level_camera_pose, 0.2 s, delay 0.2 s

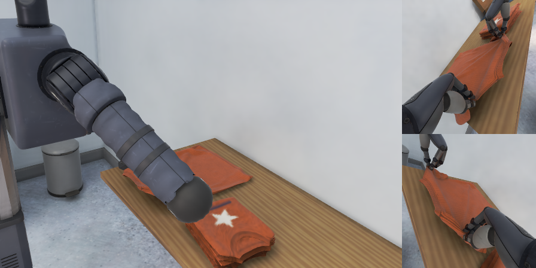R -83 704 998, 5 99 15, 31 -15 94, 0, tips 14 40 125, 22 52 126, 4 51 126, -13 47 121, -28 49 109. L -253 703 1224, 15 99 -1, -99 15 4, 0, tips 15 -38 126, 21 -51 126, 4 -47 125, -13 -47 121, -28 -49 109. Base. Camera 769, 2 43 90, 100 -6 0
R479676500505599515531485594000t500500500i500500500m500500500r500500500l500500500 L437676556515599499401515504000t500500500i500500500m500500500r500500500l500500500 B500500500

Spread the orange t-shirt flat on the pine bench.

R474683494504599511532489594000t506534483i497478490m501491495l500501500 L432682551512599500401512502000t504463481i497521490m501508495l500499500
